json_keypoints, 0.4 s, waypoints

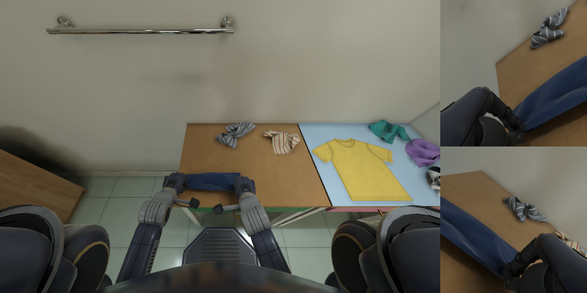R 319 -72 824, 17 4 -98, 99 0 17, 0, tips 15 39 126, 24 49 125, 7 51 126, -10 43 56, -22 42 51. L 335 158 823, 16 -4 -99, -99 -1 -16, 0, tips 16 -37 126, 23 -47 125, 8 -49 126, -10 -43 56, -22 -42 51. Base. Head 0 54. Camera 103 0 1447, 58 0 -81, 0 -100 0
{"right": {"points": [298.2, -76.8, 942.3, 309.0, -72.4, 822.4, 328.7, -72.4, 825.9], "thumb": [15.3, 39.1, 125.7], "index": [24.3, 49.4, 125.5], "middle": [6.7, 50.7, 126.3], "ring": [-9.7, 42.7, 55.6], "little": [-21.8, 41.7, 51.0]}, "left": {"points": [315.0, 163.0, 941.4, 324.9, 158.4, 821.5, 344.6, 158.6, 824.7], "thumb": [15.7, -37.4, 125.7], "index": [23.3, -47.3, 124.8], "middle": [7.9, -49.2, 126.4], "ring": [-10.0, -42.7, 55.8], "little": [-21.8, -42.0, 50.8]}, "base": [0.0, 0.0, 0.000], "head": [0.002, 0.951]}

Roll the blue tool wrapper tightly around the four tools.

{"right": {"points": [307.0, -77.2, 927.7, 307.9, -72.7, 807.4, 327.9, -72.7, 809.2], "thumb": [15.4, 52.4, 121.7], "index": [22.4, 43.8, 123.6], "middle": [5.9, 44.4, 123.3], "ring": [-9.8, 42.8, 55.2], "little": [-21.1, 40.8, 51.9]}, "left": {"points": [323.8, 163.3, 928.2, 324.9, 158.7, 807.9, 344.8, 158.9, 809.7], "thumb": [16.0, -51.5, 121.3], "index": [22.2, -43.9, 123.7], "middle": [6.1, -42.0, 122.6], "ring": [-10.1, -42.9, 55.4], "little": [-21.2, -41.1, 51.4]}, "base": [0.8, 0.3, 0.000], "head": [-0.001, 0.951]}
